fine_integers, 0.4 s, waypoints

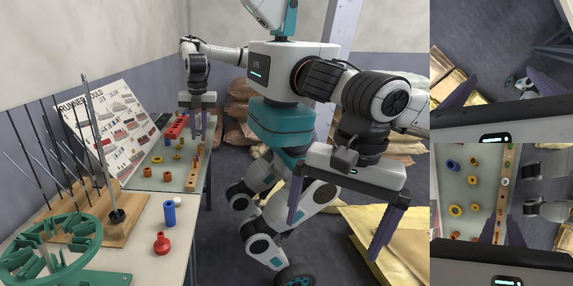R 357 13 101, -1 -1 -100, -96 28 1, 26. L 180 520 116, 0 0 -100, 71 -71 0, 128. Base. Camera 450 772 450, -18 -88 -44, -98 19 1
35672,1329,10144,18833,-24992,41,2635,17955,51972,11593,-29000,-12031,-68,12800,0,0,0

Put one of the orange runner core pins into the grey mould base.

35813,1380,5648,18885,-25077,-13,2635,17953,51965,11593,-29010,-12036,-68,12800,-4,-2,-1
